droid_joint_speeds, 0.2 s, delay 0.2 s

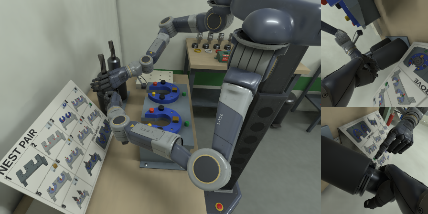R joints 36 70 -113 94 -29 -37 27, 611 -45 192, 95 -17 -27, 17 98 0, 84, tips 15 -3 124, 21 97 126, 4 96 125, -12 97 121, -27 95 107. L joints 58 51 -97 82 -36 32 -1, 575 74 174, 89 -41 -18, 42 91 0, 0, tips 32 -78 94, 29 -110 121, 5 -41 64, -10 -38 59, -22 -37 55. Torso joints 617. Base. Camera 308 662 656, 2 -77 -64, -100 -5 3

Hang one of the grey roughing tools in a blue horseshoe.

[0.00, 0.00, 0.00, 0.00, 0.00, 0.00, 0.00, 0.23, 0.000, 0.007, 0.000, 0.002, -0.008, 0.000, 0.000, -0.011, 0.000, 0.000, -0.012, 0.000, 0.000, 0.000, 0.000, 0.00, 0.00, 0.00, 0.00, 0.00, 0.00, 0.00, 1.00, 0.000, 0.000, 0.000, 0.000, 0.000, 0.000, 0.000, 0.000, 0.000, 0.000, 0.000, 0.000, 0.000, 0.000, 0.000, 0.000, 0.000, 0.000, 0.00]
